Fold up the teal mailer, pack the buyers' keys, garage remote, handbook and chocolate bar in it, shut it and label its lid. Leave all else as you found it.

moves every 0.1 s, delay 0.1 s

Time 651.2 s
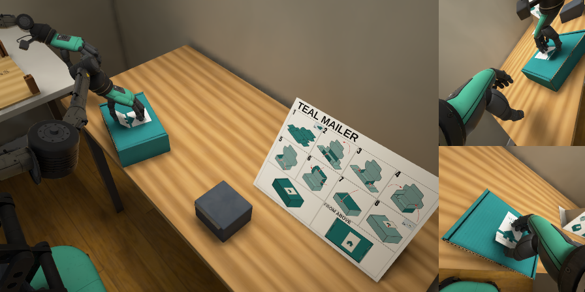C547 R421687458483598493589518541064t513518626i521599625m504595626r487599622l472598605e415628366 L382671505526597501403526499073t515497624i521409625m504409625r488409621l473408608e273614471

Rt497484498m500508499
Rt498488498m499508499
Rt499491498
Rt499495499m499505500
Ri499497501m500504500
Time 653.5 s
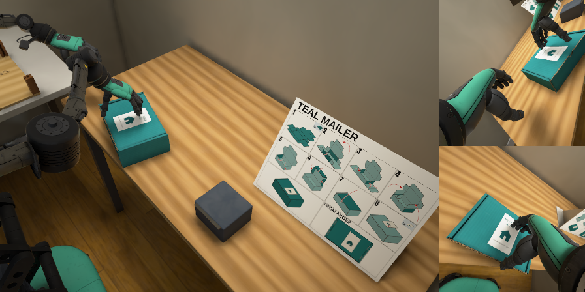C547 R421680458481598492589520541087t512495624i521597625m504597625r488597622l472598606e417623366 L382671505526597501403526499073t515497624i521409625m504409625r488409621l473408608e273614471

R503502503502499497500i500498500
R504502503502499496500t500502500i500499500
R506502504502499495500
R505502504503499495500i500501500
R505503504503499495500
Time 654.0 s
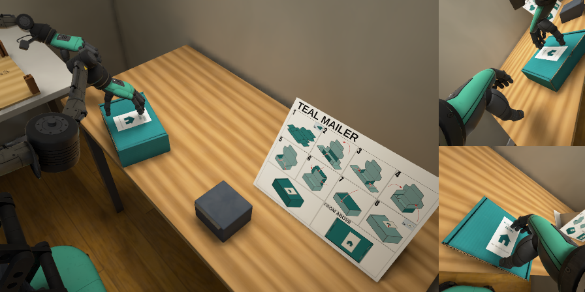C547 R423681460488599494589513543081t515499624i521594625m504595625r488595622l472597606e417623367 L382671505526597501403526499073t515497624i521409625m504409625r488409621l473408608e273614471

R505503504503499495500
R505503504503499494500
R505503504502499495500
R504504504502499496500
R504506503502499496500
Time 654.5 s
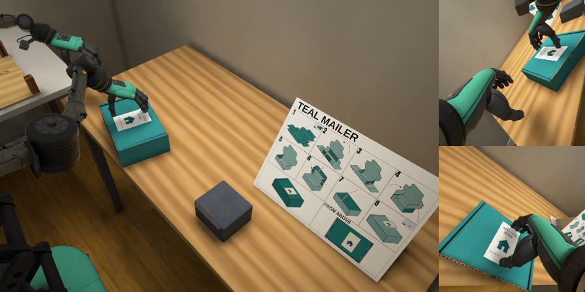C547 R426683462497600499589504545081t515499624i521595625m504595625r488595622l472597606e417624367 L382671505526597501403526499073t515497624i521409625m504409625r488409621l473408608e273614471

R502509501
R501511500
R500512500
R500511500
R500508500
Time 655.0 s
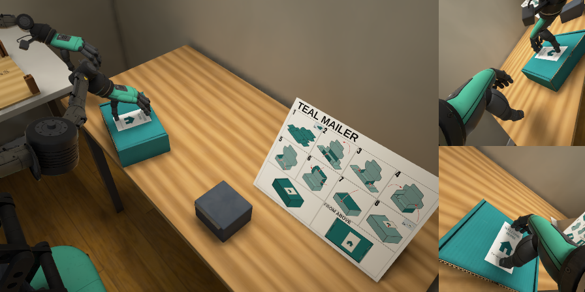C547 R427688463500600500589500546081t515499624i521595625m504595625r488595622l472597606e415626367 L382671505526597501403526499073t515497624i521409625m504409625r488409621l473408608e273614471

R500505500
hold
hold
hold
R500499500t500504500i500496500m500497501r500497500l500498501
R500497500t500509500i500491500m500491501r500491500l500493503
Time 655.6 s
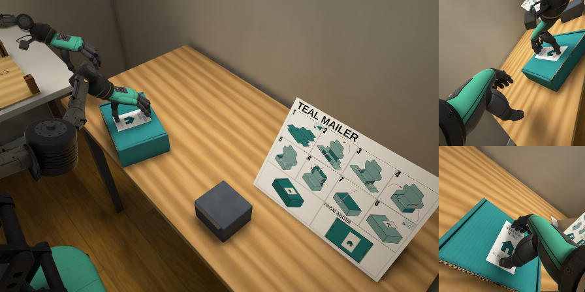C547 R427689463500600500589499546081t515499624i521595625m504595625r488595622l472597606e415627367 L382671505526597501403526499073t515497624i521409625m504409625r488409621l473408608e273614471

R501494500t500513500i500487500m500488500r500488500l500489503
R501493499t500513500i500487500m500488500r500488500l500489502e503494500
R500497499t500512500i500488500m500488500r500488500l500488500
R499503499t500510500i500488500m500488500r500488500l500490500
R500506500t500509500i500488500m500488500r500488500l500489500
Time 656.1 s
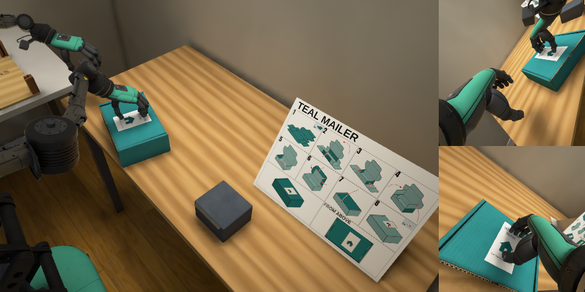C547 R427688463500600500589500546043t515517624i521575625m504576625r488576622l472579609e415626367 L382671505526597501403526499073t515497624i521409625m504409625r488409621l473408608e273614471

R500506500t500509500i500488500m500488500r500488500l500488500
R500504500t500509500i500490500m500489500r500489500l500489500
Rt500510500i500495500m500495500r500495500l500495500
R499500499t501500500i500499500m500499500r500496500l500496500
R499497499t500504499i500495499m500498499
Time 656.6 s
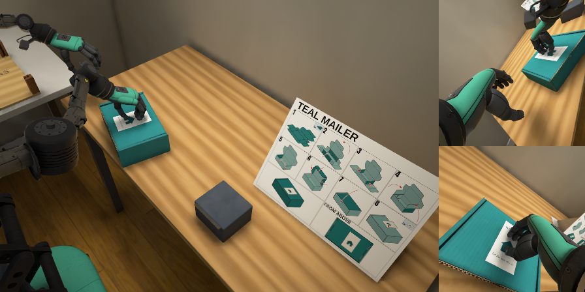C547 R427689463500600500589500546019t515530624i521564626m504563625r488563622l472566610e415627367 L382671505526597501403526499073t515497624i521409625m504409625r488409621l473408608e273614471

R500494500t501507498i500492498m500496499
R500493500t500509498m500495499
R500498500t501508498i499495499
R500503500t499498502i500504502m500501501
R500506500t500499501i500502501m500501501
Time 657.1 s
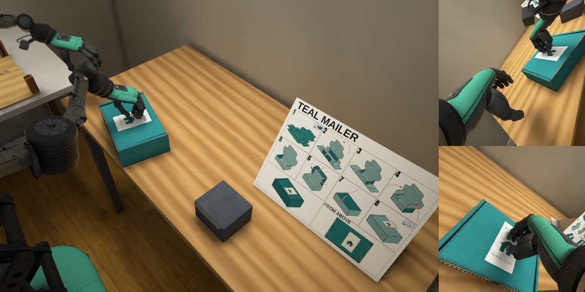C547 R427688463500600500589500546006t516537622i521557624m504559625r488562622l472564609e415626367 L382671505526597501403526499073t515497624i521409625m504409625r488409621l473408608e273614471

R500506500t499496502i500504501m500502501
Ri500502500
hold
R500499499t500499500
R500496499i500502501m500501500
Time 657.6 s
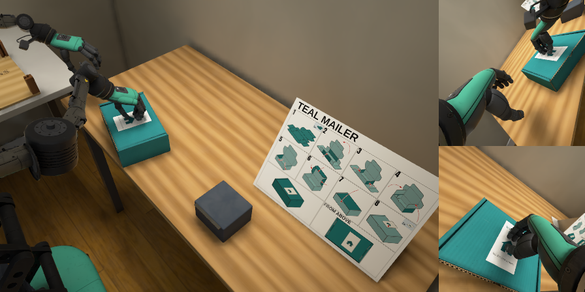C547 R427689463500600500589500546012t515533624i521560625m504560625r488562622l472564609e415627367 L382671505526597501403526499073t515497624i521409625m504409625r488409621l473408608e273614471

R500494500
R500493500
R500498500i500499500
R500503500
R500506500
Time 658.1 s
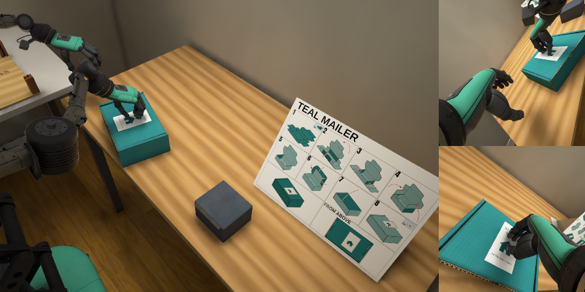C547 R427688463500600500589500546013t515533624i521561626m504561625r488562622l472564609e415626367 L382671505526597501403526499073t515497624i521409625m504409625r488409621l473408608e273614471

R500506500
hold
hold
Ri500501500
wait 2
R500494499t500494500i500507500m500505500r500506500l501505500
R500484498t500489500i501514499m500511500r500511500l501510500
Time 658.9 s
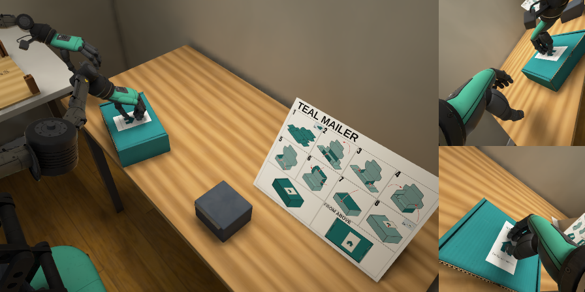C547 R427689463500600500589500546013t515533624i521561625m504561625r488562622l472564609e415627367 L382671505526597501403526499073t515497624i521409625m504409625r488409621l473408608e273614471

R500473491501498499500t500484500i500518499m500516500r500511500l500515500e516486490
R500468481502496498500t500482500i500517500m500517500r500514500l500515500
R500471466503492496500t500481500i500516501m500518500r500515500l500517499
R500479452504489495500t500481500i500516501m500518500r500517501l500516497
R500486442504487495500r500516500l500511497
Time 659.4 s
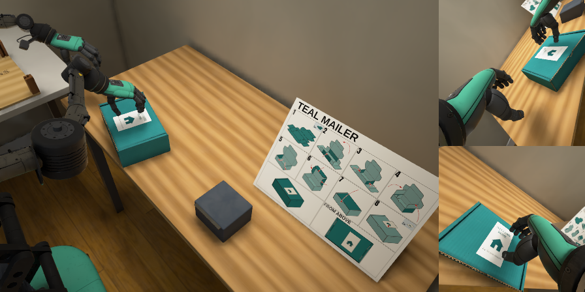C547 R427677454504600504585494552061t515509624i521586626m504585625r488582622l472587609e429621353 L382672505526597501403526499073t515497624i521409625m504409625r488409621l473408608e273614471

R501489439504487495500l500506498e533492435
R500490438504486494500l500503499e526490432
R499490438505486494500e519491429
R499489440505487495500e511492428
R500491444504488495500e504493431
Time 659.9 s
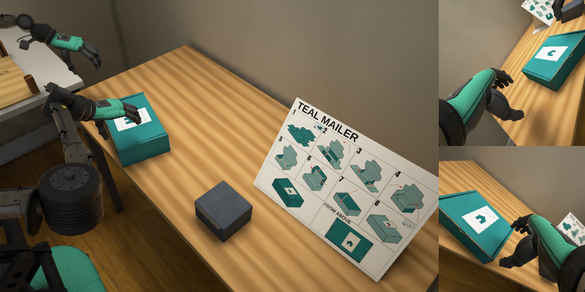C547 R427671427512598514571481568081t515499624i521594626m504595625r487595622l472596607e440618326 L382671505526596501404526499073t515497624i521409625m504409625r488409621l473408608e273614471

R500492457503490496500
R499496471501493498500
R499498486500497499500
hold
hold
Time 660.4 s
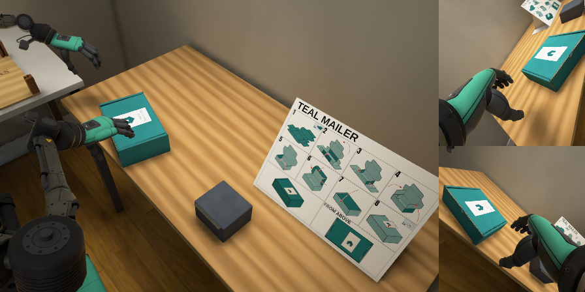C547 R427668408516596521559474576081t515499624i521594626m504595625r487595622l472596606e440616302 L382671505526597501403526499073t515497624i521409625m504409625r488409621l473408608e273614471

hold
hold
R497501507499502501500
R492504517498505503500
R486509532496509505500
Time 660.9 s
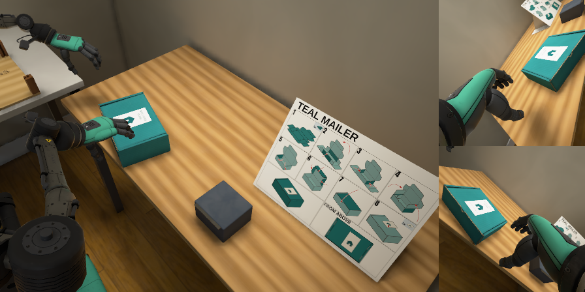C547 R426668409515597520561475575081t515499624i521594626m504595625r487595622l472596606e440617307 L382671505526597501403526499073t515497624i521409625m504409625r488409621l473408608e273614471

R480512544495513506500e497510570
R476513553494516506500e489511581
R474514555494517507500e479512581
R473515555494517507500e471513575
R474515553495516507500e464512568
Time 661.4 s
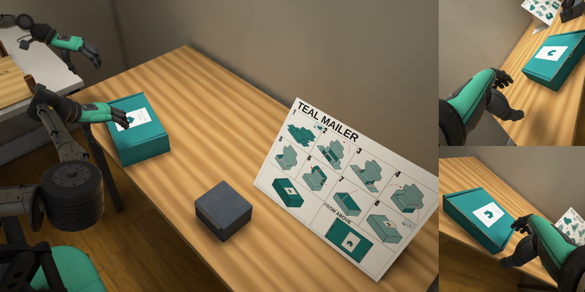C547 R417674430508599508578488562081t515499624i521594626m504595625r487595622l472596606e436622337 L382672505526597501403526499073t515497624i521409625m504409625r488409621l473408608e273614471

R476519548496513505500e462512557
R480521542497509504500e463511545
R487522529498505502500e472510529
R493519517
R498517506
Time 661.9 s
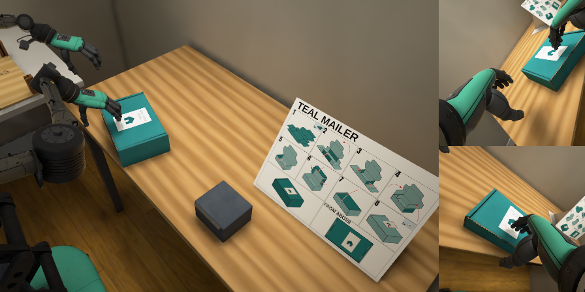C547 R405685453499600499589501545081t515499624i521594626m504595625r487595622l472596606e417628365 L382672505526597501403526499073t515497624i521409625m504409625r488409621l473408608e273614471

R500512501e495511499
R501508500e497512497
R500506500e497510497
hold
hold
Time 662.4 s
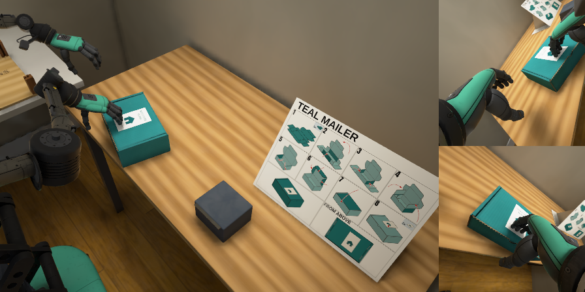C547 R405690454500600500589500545081t515499624i521594626m504595625r487595622l472596606e415632364 L382671505526597501403526499073t515497624i521409625m504409625r488409621l473408608e273614471

hold
hold
hold
R501495498
R502486495m500501501
R506475489501498500500
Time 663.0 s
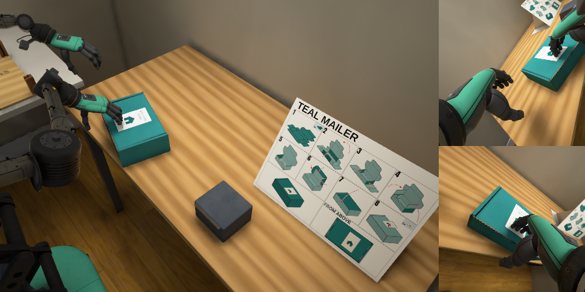C547 R405688453500600500589500545081t515499624i521594626m504595625r487595622l472596606e417632364 L382672505526597501403526499073t515497624i521409625m504409625r488409621l473408608e273614471

R509470481502496498500
R515473469503493496500m500499500
R518478461504490495500e534490457
R521484454504488495500e535489447
R522486452504486494500e532489440
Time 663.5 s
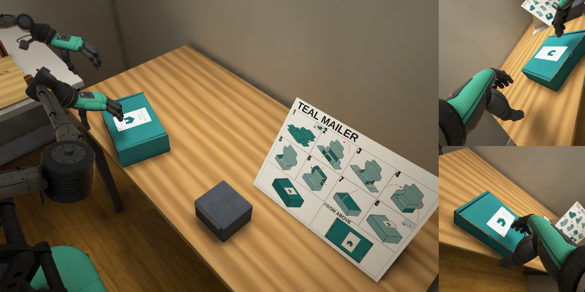C547 R413675438506600507582491556081t515499624i521594626m504595626r487595622l472596606e431627346 L382671505526597501404526499073t515497624i521409625m504409625r488409621l473408608e273614471

R523488451504486494500e527489435
R523488451505486494500e520489431
R522488452505487494500e513488429
R520490456504488495500e506488432
R516492466503490496500e500490446
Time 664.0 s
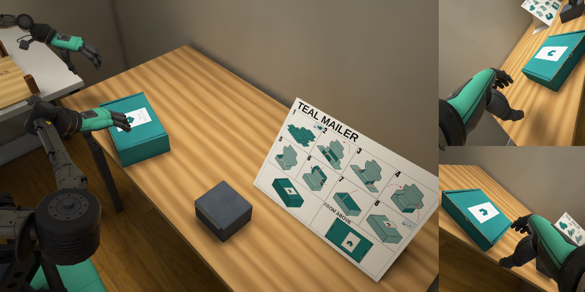C547 R423670416514597517567478571081t515499624i521594626m504595626r487595622l472596606e440622319 L382671505526597501403526499073t515497624i521409625m504409625r488409621l473408608e273614471

R511495478502493497500e498493462
R505497489
hold
hold
hold
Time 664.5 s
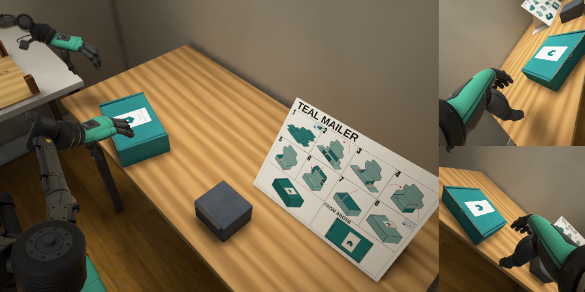C547 R427668408516597521560474576081t515499624i521594626m504595626r487595622l472596606e439619302 L382671505526597501403526499073t515497624i521409625m504409625r488409621l473408608e273614471

hold
hold
hold
hold
hold
